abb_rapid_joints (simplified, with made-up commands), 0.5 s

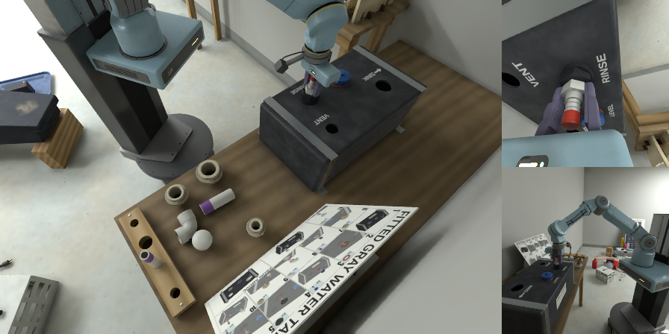R joints 27 53 39 80 164 -70 164, 661 -55 211, 0 0 -100, -82 58 0, 29. Torso joints 526. Camera 732 -648 729, -20 47 -86, 93 37 -1
MoveAbsJ [26.6,52.7,39.1,80.2,163.8,-70.3,164.1], v10, fine, tool0;
g_MoveTo 29.4;
Set_torso [526.1];

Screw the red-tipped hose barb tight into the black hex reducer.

MoveAbsJ [26.9,52.6,39.8,80.5,163.5,-70.6,162.3], v10, fine, tool0;
g_MoveTo 42.3;
